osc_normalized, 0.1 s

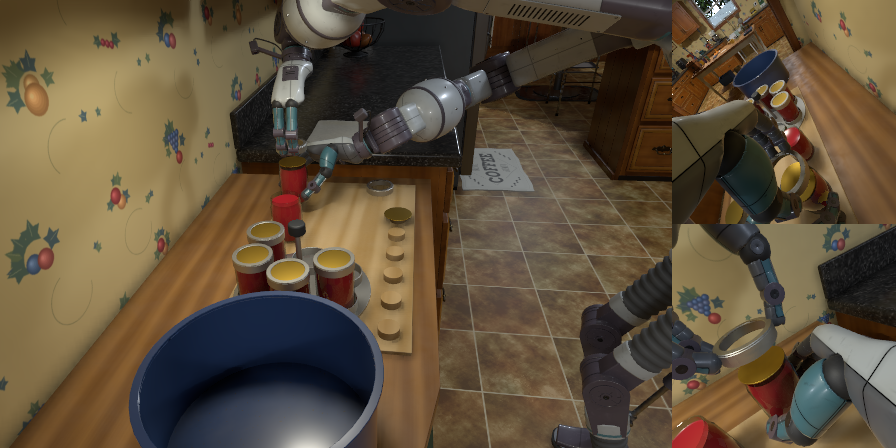R 817 187 66, 34 72 -60, 90 -43 -1, 58, tips 21 19 153, 30 97 155, 6 97 154. L 820 193 180, -1 0 -100, 38 -92 -1, 60, tips 21 -17 153, 34 -97 155, 9 -97 154. Base. Camera 312 1083 551, 36 -79 -50, -92 -40 -4

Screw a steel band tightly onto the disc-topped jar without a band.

[0.000, 0.000, 0.000, 0.000, 0.000, 0.000, 0.27, 0.000, 0.000, 0.000, 0.000, 0.000, 0.000, 0.000, 0.000, 0.000, 0.000, 0.000, 0.000, 0.000, 0.000, 0.000, 0.24, 0.000, 0.000, 0.000, 0.000, 0.000, 0.000, 0.000, 0.000, 0.000, 0.000, 0.000, 0.000]
